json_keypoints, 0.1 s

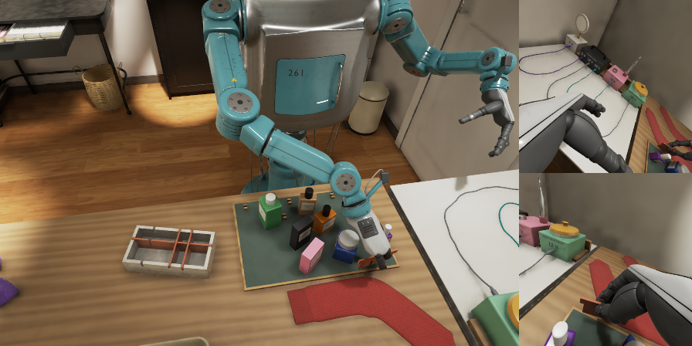R 628 73 71, 1 42 -91, 100 -3 0, 0, tips 15 40 124, 21 51 126, 5 55 125. L 403 401 208, 43 -81 -41, -68 -58 44, 96, tips 15 12 123, 21 -106 124, 4 -106 125. Base. Camera 983 -286 802, -67 11 -74, 16 99 0
{"right": {"points": [626.1, 22.5, 180.4, 617.7, 73.1, 71.5, 637.7, 72.5, 71.5], "thumb": [15.0, 39.8, 124.0], "index": [21.4, 51.2, 125.7], "middle": [4.6, 54.8, 124.7]}, "left": {"points": [352.0, 498.0, 257.2, 363.5, 367.4, 233.3, 442.7, 435.3, 182.5], "thumb": [15.1, 12.0, 123.1], "index": [21.2, -105.6, 124.2], "middle": [4.0, -106.2, 125.3]}, "base": [0.0, 0.0, 0.000]}

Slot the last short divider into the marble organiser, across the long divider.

{"right": {"points": [626.0, 21.5, 224.4, 617.5, 72.1, 115.5, 637.5, 71.5, 115.5], "thumb": [21.1, 70.7, 108.1], "index": [18.6, 28.1, 113.7], "middle": [4.4, 45.6, 120.0]}, "base": [-0.1, -0.2, 0.000]}
